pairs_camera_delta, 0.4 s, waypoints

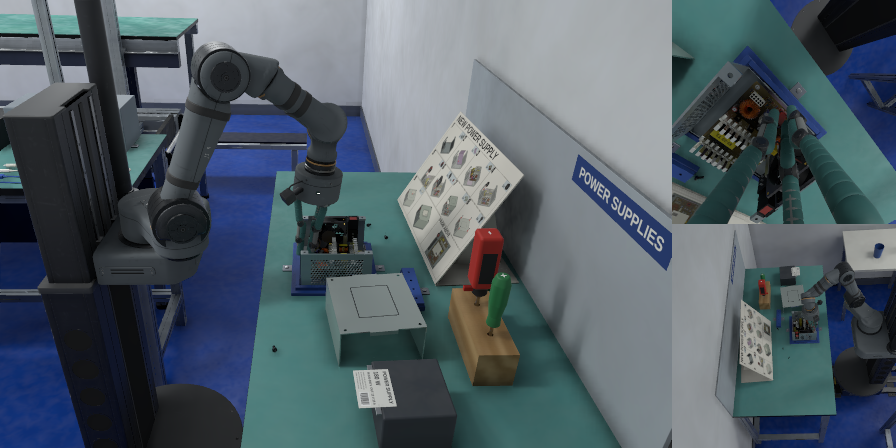R -65 59 1220, -16 87 47, -99 -12 -11, 16. Base. Camera 688, 3 -88 -48

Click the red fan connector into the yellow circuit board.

position x=-4 y=-1 z=-1 rotation rx=+0.5 ry=+6.4 rz=-11.6 grip=-1 | base forward=-1 left=+0 turn_left=+0.0
